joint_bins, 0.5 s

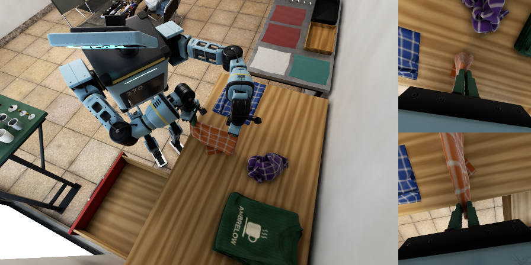R joints 105 -4 -75 89 74 -101 56, 433 113 998, 12 7 -99, 55 -83 0, 12. L joints 118 32 -91 71 93 -93 73, 609 233 1002, 0 0 -100, 55 -84 1, 4. Torso joints 435. Base. Camera 937 -148 1852, -44 25 -86, 56 82 -5

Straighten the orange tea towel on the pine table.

126 137 130 140 129 126 132 14 127 120 130 125 128 128 130 4 128 130 133 131
